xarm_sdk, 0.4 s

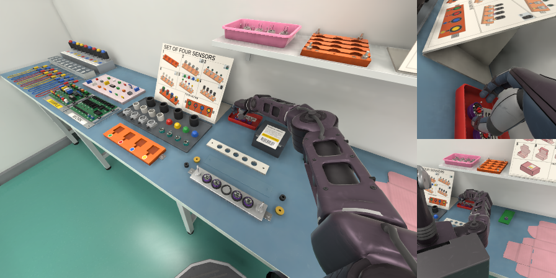R 722 -292 31, 25 -5 -97, 94 26 23, 30, tips 12 18 104, 20 61 106, 6 61 105, -9 35 49, -18 34 45. Base. Head -12 46. Camera 131 -19 519, 68 -14 -72, -21 -98 0
arm.set_servo_cartesian([721.7, -291.8, 31.3, 166.7, 6.7, 104.2])
arm.set_gripper_position(321)
arm.move_thumb(12.3, 18.0, 104.3)
arm.move_index(20.1, 61.0, 105.6)
arm.move_middle(5.6, 61.1, 105.2)
arm.move_ring(-8.7, 34.8, 49.5)
arm.move_little(-18.1, 33.6, 45.1)
base.move(0.0, 0.0, 0.0)
head.move(-12.0, 46.0)

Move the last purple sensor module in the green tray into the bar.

arm.set_servo_cartesian([701.1, -343.5, 84.4, 168.7, 6.2, 107.0])
arm.set_gripper_position(334)
arm.move_thumb(12.4, 17.3, 104.3)
arm.move_index(20.1, 61.4, 105.6)
arm.move_middle(5.6, 61.2, 105.2)
arm.move_ring(-8.7, 34.5, 54.2)
arm.move_little(-18.0, 32.9, 47.7)
